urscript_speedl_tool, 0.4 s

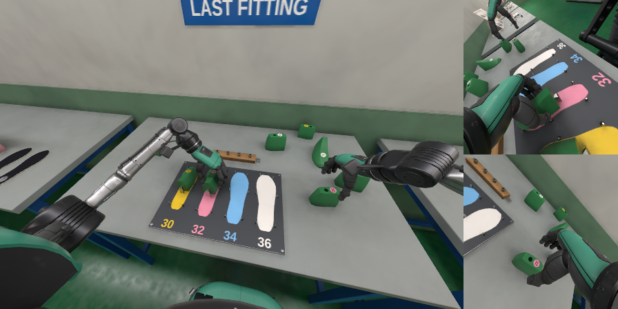R 304 392 280, 0 100 -1, -3 0 100, 80, tips 15 -1 125, 21 94 126, 4 94 126, -13 95 121, -28 96 107. L -81 457 333, -4 99 -17, -98 0 21, 44, tips 14 -17 124, 21 -75 125, 5 -77 126, -12 -77 121, -28 -73 109. Base. Camera 1355, -1 69 72, 100 1 0

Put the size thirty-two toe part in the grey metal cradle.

speedl(in_tool([0.000, 0.000, 0.000, 0.00, 0.00, 0.00]), a=5) # right
rq_move(42) # right
set_thumb([0.000, 0.000, 0.000]) # right
set_index([0.000, 0.000, 0.000]) # right
set_middle([0.000, 0.000, 0.000]) # right
set_ring([0.000, 0.000, 0.000]) # right
set_little([0.000, 0.000, 0.000]) # right
speedl(in_tool([-0.005, 0.000, 0.029, 0.00, 0.00, 0.00]), a=5) # left
rq_move(177) # left
set_thumb([0.003, 0.000, 0.000]) # left
set_index([0.000, 0.000, 0.000]) # left
set_middle([0.000, 0.000, 0.000]) # left
set_ring([0.000, 0.000, 0.000]) # left
set_little([0.000, 0.000, 0.000]) # left
set_base([0.000, 0.000, 0.000])
